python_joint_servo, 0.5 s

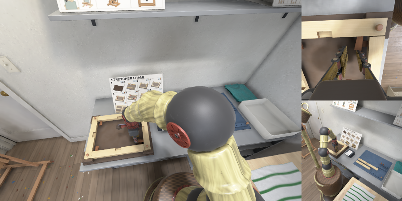R joints -39 3 30 109 0 38 121, 384 292 864, 0 0 -100, -99 -14 1, 26. Torso joints 126. Base. Camera 54 194 1615, 66 -1 -75, -1 -100 0
arm.servo_j([-0.688, 0.059, 0.516, 1.910, 0.003, 0.657, 2.112])
arm.gripper.move(0.026)
torso.move(0.126)
base.move(0.000, 0.000, 0.000)

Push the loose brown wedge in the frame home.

arm.servo_j([-0.676, 0.028, 0.520, 1.942, -0.001, 0.653, 2.104])
